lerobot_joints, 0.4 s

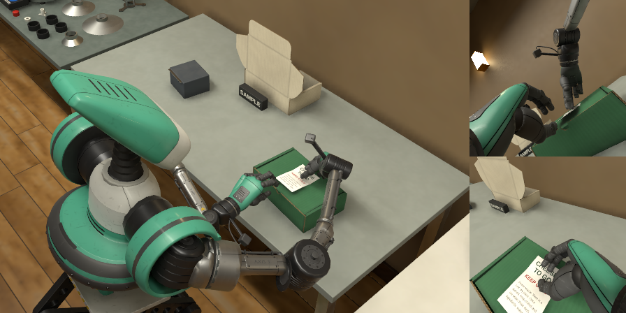R joints 77 28 -67 72 85 -53 27, 625 -1 875, -27 51 -82, 93 34 -10, 21, tips 15 28 124, 24 65 125, 6 63 124, -10 40 66, -21 39 60. L joints 64 22 -100 115 -46 -106 89, 483 -1 890, 85 17 -50, -50 0 -86, 21, tips 15 -29 124, 24 -65 125, 6 -65 125, -10 -40 66, -22 -39 59. Torso joints 205. Base. Camera -268 -866 2066, 43 60 -68, 82 -58 1
{"right_j1.pos": 76.5, "right_j2.pos": 27.5, "right_j3.pos": -66.6, "right_j4.pos": 71.7, "right_j5.pos": 85.3, "right_j6.pos": -53.4, "right_j7.pos": 26.9, "right_grip.pos": 22, "right_thumb_x.pos": 15.1, "right_thumb_y.pos": 27.8, "right_thumb_z.pos": 124.1, "right_index_x.pos": 23.7, "right_index_y.pos": 65.0, "right_index_z.pos": 124.9, "right_middle_x.pos": 6.0, "right_middle_y.pos": 62.5, "right_middle_z.pos": 124.3, "right_ring_x.pos": -9.9, "right_ring_y.pos": 40.2, "right_ring_z.pos": 65.9, "right_little_x.pos": -21.3, "right_little_y.pos": 39.0, "right_little_z.pos": 59.8, "left_j1.pos": 63.8, "left_j2.pos": 22.2, "left_j3.pos": -99.8, "left_j4.pos": 114.5, "left_j5.pos": -46.1, "left_j6.pos": -105.9, "left_j7.pos": 88.7, "left_grip.pos": 22, "left_thumb_x.pos": 14.9, "left_thumb_y.pos": -29.0, "left_thumb_z.pos": 124.2, "left_index_x.pos": 23.8, "left_index_y.pos": -64.6, "left_index_z.pos": 125.4, "left_middle_x.pos": 6.1, "left_middle_y.pos": -64.7, "left_middle_z.pos": 125.0, "left_ring_x.pos": -9.9, "left_ring_y.pos": -40.3, "left_ring_z.pos": 65.8, "left_little_x.pos": -21.5, "left_little_y.pos": -39.4, "left_little_z.pos": 59.3, "t1.pos": 204.8, "forward.pos": 0.0, "left.pos": 0.0, "turn_left.pos": 0.0}

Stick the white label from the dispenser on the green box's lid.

{"right_j1.pos": 76.4, "right_j2.pos": 27.0, "right_j3.pos": -66.8, "right_j4.pos": 70.5, "right_j5.pos": 85.4, "right_j6.pos": -53.5, "right_j7.pos": 26.3, "right_grip.pos": 32, "right_thumb_x.pos": 15.2, "right_thumb_y.pos": 28.1, "right_thumb_z.pos": 123.8, "right_index_x.pos": 23.6, "right_index_y.pos": 65.2, "right_index_z.pos": 125.0, "right_middle_x.pos": 6.1, "right_middle_y.pos": 82.2, "right_middle_z.pos": 129.4, "right_ring_x.pos": -9.3, "right_ring_y.pos": 40.2, "right_ring_z.pos": 65.8, "right_little_x.pos": -21.0, "right_little_y.pos": 38.8, "right_little_z.pos": 60.3, "left_j1.pos": 62.9, "left_j2.pos": 22.4, "left_j3.pos": -99.1, "left_j4.pos": 114.6, "left_j5.pos": -46.9, "left_j6.pos": -105.5, "left_j7.pos": 88.1, "left_grip.pos": 22, "left_thumb_x.pos": 14.7, "left_thumb_y.pos": -29.2, "left_thumb_z.pos": 124.2, "left_index_x.pos": 23.7, "left_index_y.pos": -65.1, "left_index_z.pos": 125.9, "left_middle_x.pos": 6.1, "left_middle_y.pos": -64.5, "left_middle_z.pos": 125.8, "left_ring_x.pos": -9.9, "left_ring_y.pos": -40.2, "left_ring_z.pos": 65.8, "left_little_x.pos": -21.3, "left_little_y.pos": -39.4, "left_little_z.pos": 58.9, "t1.pos": 203.9, "forward.pos": 0.1, "left.pos": -0.1, "turn_left.pos": 0.0}
